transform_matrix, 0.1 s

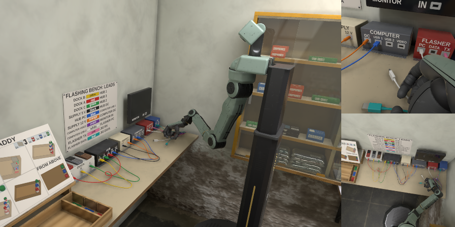R 583 -143 31, -1 50 -87, 100 3 0, 7, tips 22 38 129, 24 75 130, 8 52 89, -13 49 80. Base. Camera -286 1391 817, 47 -83 -31, -85 -51 7
matrix: -0.030 0.999 -0.014 0.583 0.868 0.033 0.496 -0.143 0.496 0.003 -0.868 0.031; gripper: 0.007; thumb: 0.022 0.038 0.129; index: 0.024 0.075 0.130; middle: 0.008 0.052 0.089; ring: -0.013 0.049 0.080
base: 0.000 0.000 0.000

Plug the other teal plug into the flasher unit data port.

matrix: -0.036 0.999 -0.020 0.583 0.865 0.041 0.500 -0.138 0.501 0.001 -0.866 0.028; middle: 0.008 0.053 0.090; ring: -0.013 0.048 0.080
